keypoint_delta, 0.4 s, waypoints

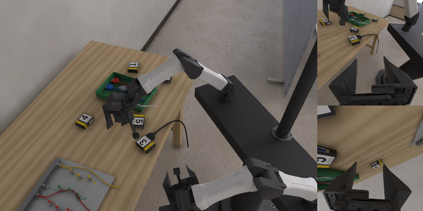R -242 1010 809, -57 78 26, -75 -37 -54, 75. L 31 952 537, -9 44 89, 95 -22 21, 75. Camera 1096, -3 73 68, 100 4 0

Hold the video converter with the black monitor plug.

R616515412514462561518517537 L500500500500500500500500500
